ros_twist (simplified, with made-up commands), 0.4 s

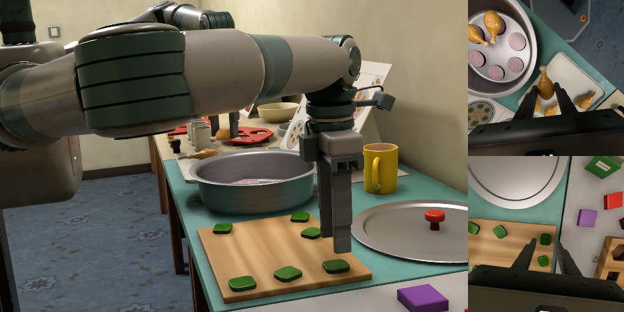R 522 -420 65, 0 0 -100, -5 -100 0, 52. L 473 197 115, 0 1 -100, -73 68 1, 44. Base. Camera 243 -1159 391, 17 96 -24, 98 -20 -7

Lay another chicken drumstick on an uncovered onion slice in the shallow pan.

right_twist: {linear: {x: -0.001, y: -0.001, z: 0.000}, angular: {x: 0.00, y: 0.00, z: 0.00}}
right_gripper: {position: 0.052}
left_twist: {linear: {x: 0.045, y: -0.204, z: -0.044}, angular: {x: 0.00, y: -0.01, z: 1.35}}
left_gripper: {position: 0.041}
cmd_vel: {linear: {x: 0.000, y: 0.000}, angular: {z: 0.000}}
